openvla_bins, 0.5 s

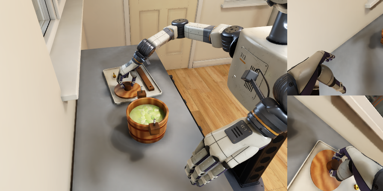R -86 -58 1107, 0 78 63, -98 13 -15, 31, tips 15 24 124, 24 71 125, 6 70 125, -10 40 64, -21 39 57. L 159 154 463, 1 78 63, 98 -14 16, 96, tips 15 12 123, 21 -106 124, 4 -106 125, -13 -107 122, -28 -104 102. Camera 694, 0 -78 -63

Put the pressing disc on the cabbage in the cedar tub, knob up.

128 117 119 128 128 128 42 128 129 127 128 127 127 128 127 127 128 128 125 128 128 126 128 128 128 128 128 128 255 128 128 128 128 128 128 128 128 128 128 128 128 128 128 128
